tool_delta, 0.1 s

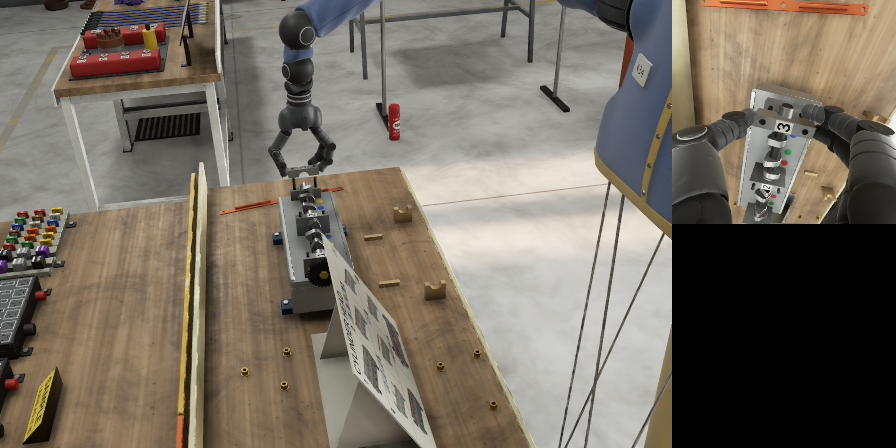R -136 883 1721, -4 100 -2, 95 5 31, 64, tips 0 -48 176, 15 30 168, -15 47 170. Base. Camera 1081, -3 52 85, 100 5 0

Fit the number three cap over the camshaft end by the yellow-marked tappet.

R500500500501501500485t500515497i500499500m500480496 B500500500
